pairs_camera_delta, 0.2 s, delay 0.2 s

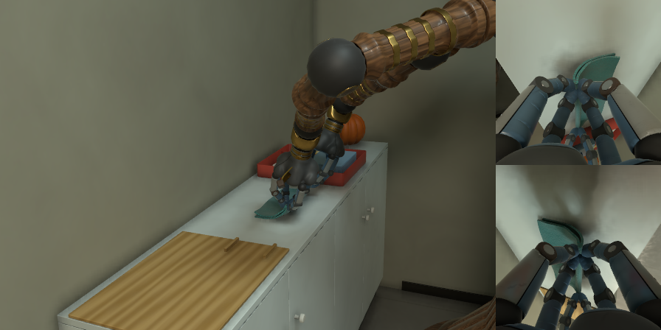R 202 53 1772, -37 91 20, 37 34 -87, 1, tips 0 -11 178, 15 4 178, 2 10 179, -8 1 180. L 116 109 1599, -16 77 61, -95 5 -31, 1, tips 0 11 179, 14 -4 178, 2 -9 181, -9 0 180. Base. Camera 1391, -4 -96 -29

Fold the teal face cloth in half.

R: position x=+14 y=+17 z=-1 rotation rx=+1.4 ry=+0.0 rz=+1.3 grip=-1 thumb thumb_x=+0 thumb_y=+16 thumb_z=-10 index index_x=-21 index_y=-4 index_z=-13 middle middle_x=-2 middle_y=-24 middle_z=-16 ring ring_x=+24 ring_y=+0 ring_z=-17 | L: position x=+14 y=+18 z=-2 rotation rx=+0.4 ry=-0.9 rz=+2.0 grip=-1 thumb thumb_x=+0 thumb_y=-16 thumb_z=-10 index index_x=-22 index_y=+3 index_z=-13 middle middle_x=-2 middle_y=+27 middle_z=-18 ring ring_x=+25 ring_y=+0 ring_z=-17 | base forward=+0 left=+0 turn_left=+0.0
